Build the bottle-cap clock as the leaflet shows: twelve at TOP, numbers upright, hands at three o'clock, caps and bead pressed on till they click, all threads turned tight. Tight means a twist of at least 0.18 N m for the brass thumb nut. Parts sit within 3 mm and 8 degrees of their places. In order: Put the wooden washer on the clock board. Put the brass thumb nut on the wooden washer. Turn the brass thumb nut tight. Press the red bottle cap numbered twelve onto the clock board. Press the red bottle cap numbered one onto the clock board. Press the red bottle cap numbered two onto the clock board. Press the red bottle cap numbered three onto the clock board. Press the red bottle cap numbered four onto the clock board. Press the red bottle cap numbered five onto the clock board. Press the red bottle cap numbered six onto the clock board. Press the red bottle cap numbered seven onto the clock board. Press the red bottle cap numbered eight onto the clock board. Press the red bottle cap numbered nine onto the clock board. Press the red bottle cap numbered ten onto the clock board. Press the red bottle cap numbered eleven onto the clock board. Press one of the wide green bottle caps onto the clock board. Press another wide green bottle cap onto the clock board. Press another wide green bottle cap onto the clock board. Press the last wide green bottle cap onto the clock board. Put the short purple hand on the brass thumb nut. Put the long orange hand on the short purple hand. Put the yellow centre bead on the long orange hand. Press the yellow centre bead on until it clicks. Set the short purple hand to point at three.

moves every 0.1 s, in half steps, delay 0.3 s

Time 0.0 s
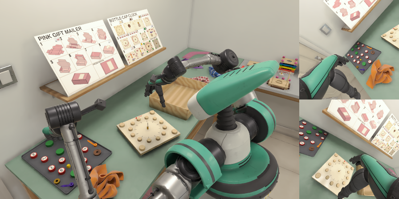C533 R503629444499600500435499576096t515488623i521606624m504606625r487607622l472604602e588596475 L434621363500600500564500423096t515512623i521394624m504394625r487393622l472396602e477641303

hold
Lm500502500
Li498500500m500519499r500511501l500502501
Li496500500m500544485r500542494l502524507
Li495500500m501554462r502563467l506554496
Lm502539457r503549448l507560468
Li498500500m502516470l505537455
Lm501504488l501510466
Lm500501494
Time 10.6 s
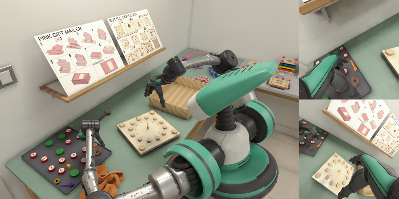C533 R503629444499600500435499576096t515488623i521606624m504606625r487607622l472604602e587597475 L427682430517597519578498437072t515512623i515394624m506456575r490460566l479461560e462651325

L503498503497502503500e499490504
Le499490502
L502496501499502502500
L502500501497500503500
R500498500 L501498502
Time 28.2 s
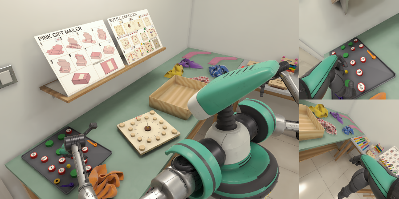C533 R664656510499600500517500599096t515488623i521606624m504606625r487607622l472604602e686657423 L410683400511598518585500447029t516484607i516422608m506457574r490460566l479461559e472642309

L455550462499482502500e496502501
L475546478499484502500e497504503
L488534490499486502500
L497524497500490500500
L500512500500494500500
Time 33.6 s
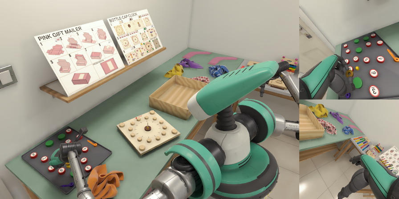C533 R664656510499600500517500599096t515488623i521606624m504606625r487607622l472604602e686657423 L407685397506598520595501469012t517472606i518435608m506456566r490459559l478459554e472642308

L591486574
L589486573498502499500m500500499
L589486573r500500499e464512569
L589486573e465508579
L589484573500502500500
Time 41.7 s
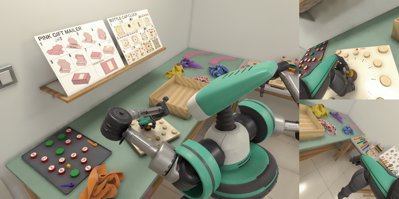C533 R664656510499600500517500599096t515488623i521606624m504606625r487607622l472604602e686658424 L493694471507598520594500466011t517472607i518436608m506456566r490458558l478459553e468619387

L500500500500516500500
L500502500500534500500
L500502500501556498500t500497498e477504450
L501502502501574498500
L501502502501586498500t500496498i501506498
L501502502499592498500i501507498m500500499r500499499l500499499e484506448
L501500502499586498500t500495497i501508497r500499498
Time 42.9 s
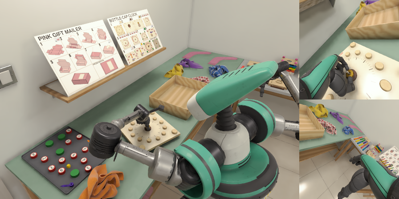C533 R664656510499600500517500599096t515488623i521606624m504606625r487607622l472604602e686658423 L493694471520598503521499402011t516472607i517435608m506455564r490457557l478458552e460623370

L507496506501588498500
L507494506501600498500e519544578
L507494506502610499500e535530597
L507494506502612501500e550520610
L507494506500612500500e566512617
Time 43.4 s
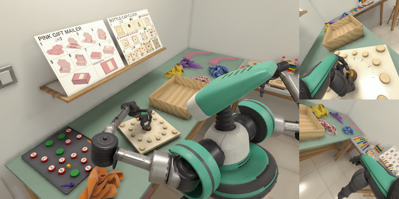C533 R664656510499600500517500599096t515488623i521606624m504606625r487607622l472604602e686658424 L493695471517598489452499413012t517472607i518436608m506455563r490457556l478458551e458639375

L505494504500612500500e580504614
L503492503499600502500
L504492501499580502500
L502494501498552501500
hold
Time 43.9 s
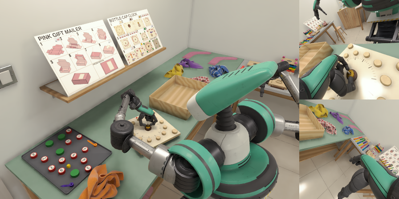C533 R664656510499600500517500599096t515488623i521606624m504606625r487607622l472604602e686658424 L493695471501598480400500495011t518472607i518436608m506455563r490457556l478458551e472644402

hold
L500498500500500500500
hold
hold
hold
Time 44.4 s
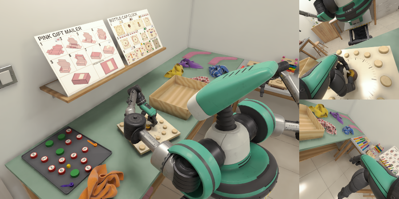C533 R664656510499600500517500599096t515488623i521606624m504606625r487607622l472604602e686658423 L493695471494598481406501534011t518472607i518436608m506455563r490457556l478458551e482644412

hold
L500500500500500500500
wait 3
L500496500499498502500t500495497i501506497
L500494500499496504500t500499499i500501499
L500494500499494502500t500501500i500499500
L500494500500490500500t500503501i500498500m500500501
L500500500500480500500t499505500i499494500m500501505r500502504l500500503
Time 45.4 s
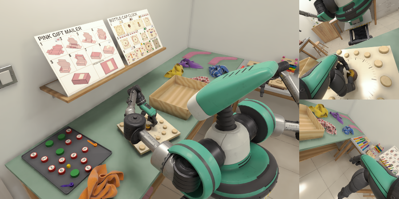C533 R664656510499600500517500599096t515488623i521606624m504606625r487607622l472604602e686658423 L493695471494598481406501533011t517472607i518436608m506455563r490457556l478458551e482644412

L498500499500466500500m500500506r500501504l501502505
L498500499500444500500m500500506r500501507l501501503
L497500497500424500500m500500506r500501505l501502505e438500432
L497500497501408498500m500501505r500501505
L497502495501396498500r500500502e433492393
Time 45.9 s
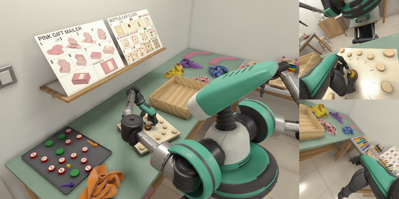C533 R664656510499600500517500599096t515488623i521606624m504606625r487607622l472604602e686658423 L493694472496598480402499518016t517475606i517431608m506456567r490459559l478459554e478644408

L497502495501390498500r500500501
L497500495501390498500e456474394
L499500496501398498500
L499502496502408501500e486446434
L497502495502416501500
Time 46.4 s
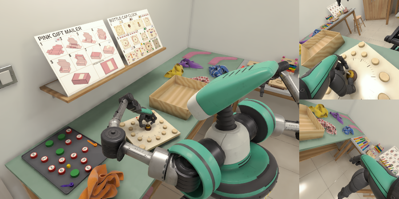C533 R664656510499600500517500599096t515488623i521606624m504606625r487607622l472604602e686657423 L493695471512598483422498438017t517476606i517430608m506457574r490460565l478461559e462643385

L498500493500424500500
L500502494498428499500
L502502494498428501500e506474500
L501502496499424502500
L499502498499422502500
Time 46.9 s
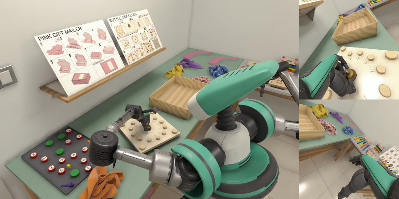C533 R664656510499600500517500599096t515488623i521606624m504606625r487607622l472604602e686657423 L493695471520598498493500400017t517476606i517430608m506457574r490460566l478461559e458630369

L500500500499414502500
L501500498499400504500e525484572
L501500498499390504500e537480590
L502500501499388504500
L502500501499388504500e557500606
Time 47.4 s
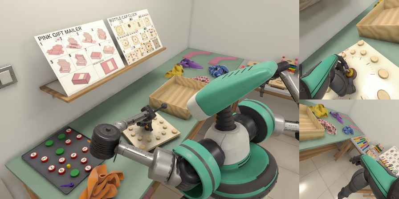C533 R664656510499600500517500599096t515488623i521606624m504606625r487607622l472604602e686658424 L493695471516598514567500426017t517476606i517430608m506457574r490460566l478461559e462624377

L502500501499388504500
L504498501499400504500
L506500502498422501500e545520561
L504500501498448499500t501500500
L502498499498472499500
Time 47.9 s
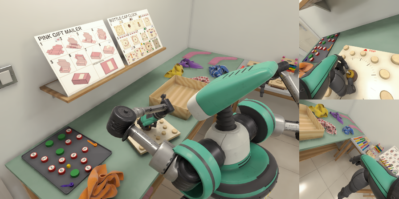C533 R664656510499600500517500599096t515488623i521606624m504606625r487607622l472604602e686658424 L493695471498597522600500509017t516476606i517430608m506457574r490460566l478461559e473624398

L501500498498488499500
L500500500
hold
hold
hold
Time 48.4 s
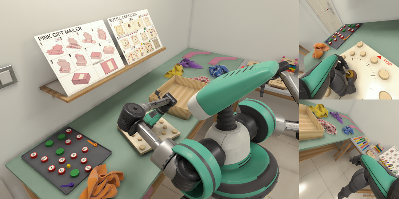C533 R664656510499600500517500599096t515488623i521606624m504606625r487607622l472604602e686657423 L493695471490598518587500550017t517476606i517430608m506457574r490460566l478461559e479628406

L502504501t500495500i500505500
L502506499500502500500
L502506499500516500500i500505500
L499504498500534500500t500502500i500501500
L497502497500556500500t500500499i501503498e471482463
L497500497501576498500t500496498i501506497m500500497r500500497l501499498
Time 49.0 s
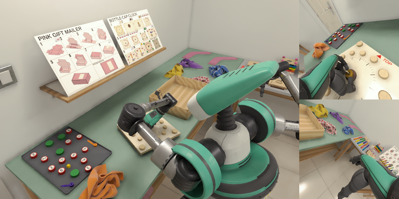C533 R664656510499600500517500599096t515488623i521606624m504606625r487607622l472604602e686657423 L493696472490598518587500549013t517473606i517434608m506457574r490460566l478461559e480628407

L499500498499594498500t500493498i501507497e451478426
L499500498499606498500m500500497r500500497l501499497
L499500498499612498500t500492498i501507498m500500497r500500497e446498399
L501500498501612496500i501508498m500500497l500500498e456502400
L502500499501606496500m500500497r500500497l500500498
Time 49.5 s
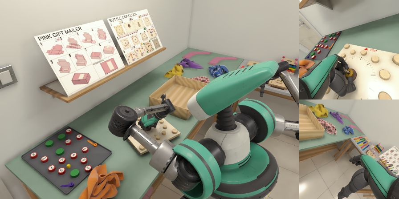C533 R664656510499600500517500599096t515488623i521606624m504606625r487607622l472604602e686658423 L493696472501598521600500494011t518473606i518436607m506457571r490460563l479460557e471624395

L504502499501602496500t500494497m500500497l500500498e479504436
L504502499501592496500i502509496m500500497r500499497l500499498
L504500501501578496500
L504500501502570499500m500499498r500499498l500499498
L505498504502570499500
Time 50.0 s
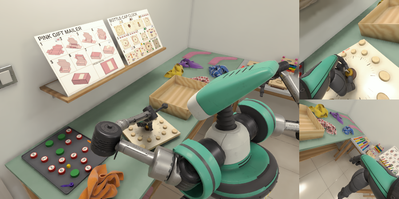C533 R663656510499600500517500599096t515488623i521606624m504606625r487607622l472604602e686657423 L493696472517598509549500413010t517471606i517434608m506457567r490460560l479460554e461624373

L505496504501574498500e490560512
L505496504501576498500i501510496m500499499r500499499l500499499
L507496504503582497500
L507496506502594499500e516546567
L507496506501606498500e532534592
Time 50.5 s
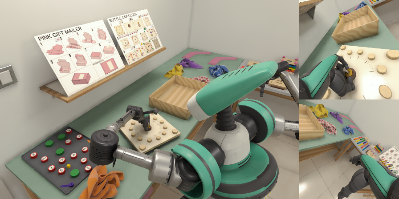C533 R664656510499600500517500599096t515488623i521606624m504606625r487607622l472604602e686658423 L493696471519598496483499402011t517471606i518434608m506456564r490459557l478459551e458633371

L507496506500612500500e546524607
L507496504500612500500e561514613
L505494504500612500500e578504614
L506494502500604500500
L504496501499584502500
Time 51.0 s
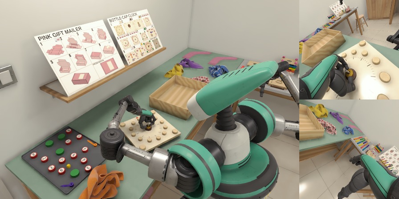C533 R664656510500600500517500599096t515488623i521606624m504606625r487607622l472604602e686658423 L493697471509598482413499451012t518472607i518436608m506455563r490458556l478458551e464644389

L504496499498558501500
L502496501498528501500
L500496500
hold
hold
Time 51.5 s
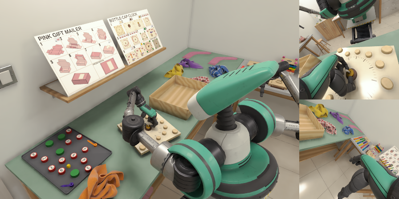C533 R664656510499600500517500599096t515488623i521606624m504606625r487607622l472604602e686657423 L494697471494598481405501531012t518472607i517436608m506455563r490458556l478458551e481646411

L500496500499498502500t500496498i501505498
L500496500499494502500t500499500i500501500
L500496500500492500500t500501500i500499500
L500498500500490500500t500502500i500498500
L499500498500480500500t500503500i500498499
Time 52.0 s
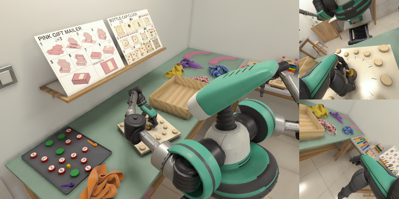C533 R664656510499600500517500599096t515488623i521606624m504606625r487607622l472604602e686657423 L494697471493598480406500533012t518472607i517435609m506455563r490458556l478458551e482645412

L499500498500466500500t500503500i500497500e468496472
L498500499500444500500t500503500
L498500499500424500500t499501500i499498500m500501505r500500503l501502503
L497500497501408498500m500500506r500501504l501503505e430496409
L497498497501396498500i500499499m500500506r500502507l500501503
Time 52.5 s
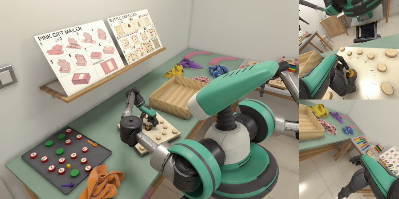C533 R664656510499600500517500599096t515488623i521606624m504606625r487607622l472604602e686658423 L494696471498598479400499506017t518476607i517432608m506455563r490458556l478458551e476645406

L497498497501390498500m500501505l501502503
L497498495502390499500m500501505r500501504l501501503e455472396
L497500495502398501500
L497500495500408500500r500500502e487442436
L499500496500416500500l500500501
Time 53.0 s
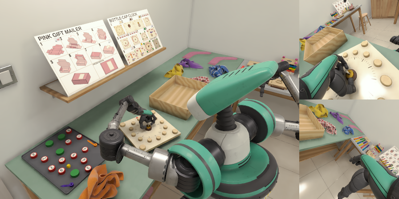C533 R664656510499600500517500599096t515488623i521606624m504606625r487607622l472604602e686658423 L493696472514598484429499430018t517476607i517430608m506456571r490460563l479461556e462644386

L499500496502424501500l500500501
L500502494500430500500l500500501
L500500494498430499500l500500501e505476495
L501500496498426501500
L500500500499422502500
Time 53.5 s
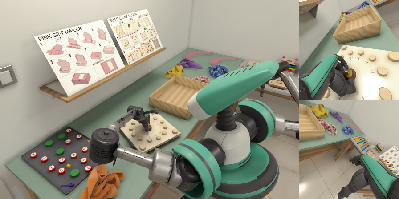C533 R664656510499600500517500599096t515488623i521606624m504606625r487607622l472604602e686657423 L493696471520598500499500400018t517476607i517430608m506456574r490460566l479461558e459629370

L500496500501414502500
L501500498499402504500e524484567
L500500500499392504500
L499498502499388504500e549492604
L502498501499388504500
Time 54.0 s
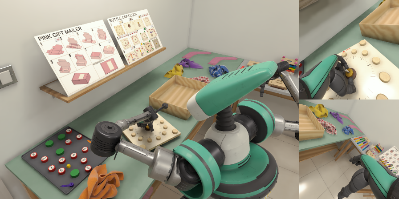C533 R664656510499600500517500599096t515488623i521606624m504606625r487607622l472604602e686658424 L493696471516598514566500425018t517476607i517430608m506456574r490460566l479461559e461625374

L504496501499388504500e561508599
L504498501498398501500
L504498501498420501500t500499499
L504498501498444501500
L502500501498470499500
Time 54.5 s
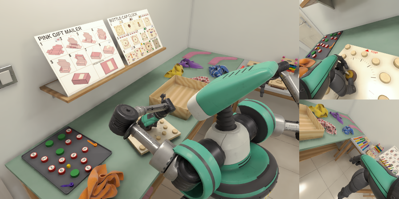C533 R664656510499600500517500599096t515488623i521606624m504606625r487607622l472604602e686658423 L493695472497597522599500516018t517476607i517430608m506456574r490460566l479461559e473623398

L502500501498488499500
L502500499500496500500
hold
hold
L501502496t500498500i500502500
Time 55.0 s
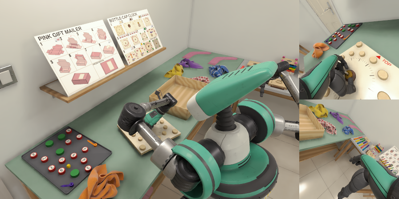C533 R664656510499600500517500599096t515488623i521606624m504606625r487607622l472604602e686658424 L493695472489598518587500550017t517476606i517430608m506456574r490460566l479461559e480628407

L504504495498504499500t500495500i500505500
L504504495498516499500e496492493
L501502496498534499500t500502500i501505500
L497500497501556498500t500502500i500501500
L497502497501576498500t500498499i501503498m500500499r500500499l500499500e460480445
L497502497499594498500t500494498i501505497m500500497r500500497l500499498
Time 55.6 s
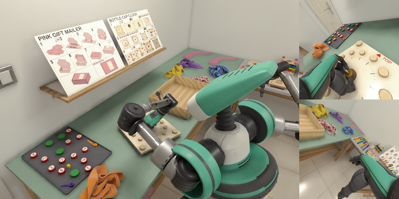C533 R664656510499600500517500599096t515488623i521606624m504606625r487607622l472604602e686658424 L494696471490598518589500546013t517473606i517434608m506456574r490460566l479461559e479627406

L499500498499606498500t500493498i501507497l501500497e445486409
L500500500501610496500t500495499i501506498m500500497r500500497l501499497
L502500501501612496500m500500497r500500497l501499498e453508401
L504500501501608496500m500500497r500500497l500500498
L506502500501602496500i501507497m500500497r500500497l500500498e479500436
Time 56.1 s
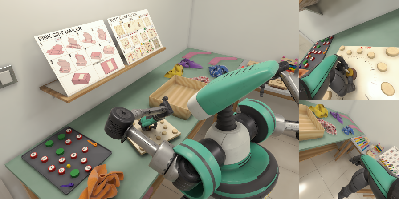C533 R664656510499600500517500599096t515488623i521606624m504606625r487607622l472604602e686658423 L494696471505598519597500474011t517472606i518435607m506456571r490460563l479461557e468623390

L506500500501590496500t501497498m500500497r500500497l500500498
L504498501501576496500t501495498i501510497m500500497l500499498
L504498501501568496500m500500497r499499498l500499498
L505496504502568499500
L505496505502572499500m500499498r500499499l500499499
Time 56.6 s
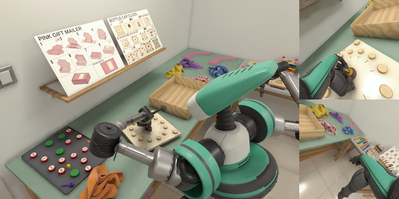C533 R663656510499600500517500599096t515488623i521606624m504606625r487607622l472604602e686658423 L494697471519598506535499406010t517470606i517434607m506456567r491460559l479460554e460624371

L505496505501574496500r500499499l500499499
L505496504501582496500t501495498i502508497
L507494504502594499500t501494497i502508496r500498499
L507494504502604499500
L505494504502610499500e544526602
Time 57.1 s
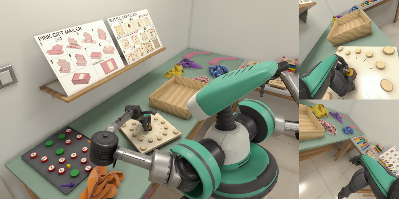C533 R664656510499600500517500599096t515488623i521606624m504606625r487607622l472604602e686658423 L494697471519598493471499404011t517471606i517435608m506455563r490459557l478458551e458635372

L505494504502612499500
L504494501502614501500e574502613
L504494501500606500500
L502494501499586502500
L500494500499560502500
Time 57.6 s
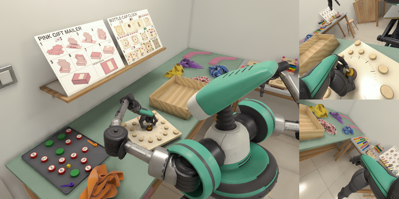C533 R664656511499600500517500599096t515488623i521606624m504606625r487607622l472604602e686657423 L494698471505598480402500478011t518471606i518435609m506455563r490457556l478458551e471646400

L498492499499530502500
hold
hold
hold
L502498499500500500500
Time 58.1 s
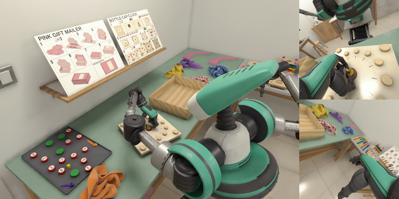C533 R664656511499600500517500599096t515488623i521606624m504606625r487607622l472604602e686657423 L494698471494598480406501534011t518471606i518435609m506455563r490457556l478458551e482646411

hold
L501498498t499495498i501509495
hold
Lt499496499i501506497
L502496501500496500500t500499499i501502499
L502494501500494500500t500501500i500499500
L502494501500494500500t500501500i500498500
L500496500499490502500t500502500i500498500
